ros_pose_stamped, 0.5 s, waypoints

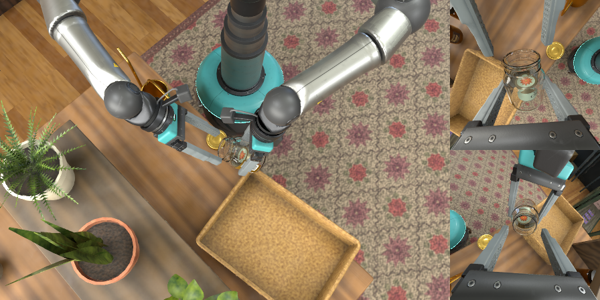R 480 -90 203, 16 72 -67, 95 6 29, 66. L 489 -23 156, 12 -25 -96, -99 6 -14, 68. Camera 735 -73 985, -30 1 -95, 0 100 1
right_pose: {position: {x: 0.4803, y: -0.0898, z: 0.2030}, orientation: {x: -0.585, y: -0.703, z: -0.360, w: 0.183}}
right_gripper: {position: 0.0655}
left_pose: {position: {x: 0.4895, y: -0.0227, z: 0.1556}, orientation: {x: 0.673, y: -0.727, z: 0.133, w: 0.040}}
left_gripper: {position: 0.0684}

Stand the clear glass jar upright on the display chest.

right_pose: {position: {x: 0.4520, y: -0.1179, z: 0.2450}, orientation: {x: -0.450, y: -0.830, z: -0.265, w: 0.197}}
right_gripper: {position: 0.0800}
left_pose: {position: {x: 0.4889, y: -0.0250, z: 0.1503}, orientation: {x: 0.671, y: -0.698, z: 0.214, w: 0.130}}
left_gripper: {position: 0.0587}
